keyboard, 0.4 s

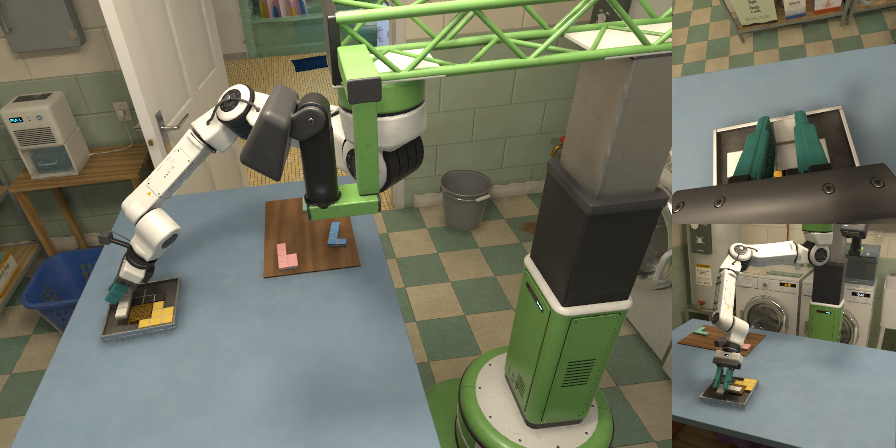R -602 788 858, -68 72 -11, -16 1 99, 25. Base. Camera 1693, -4 59 81, 100 7 0

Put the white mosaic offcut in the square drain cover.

> a4 f6 s2 q1 x25
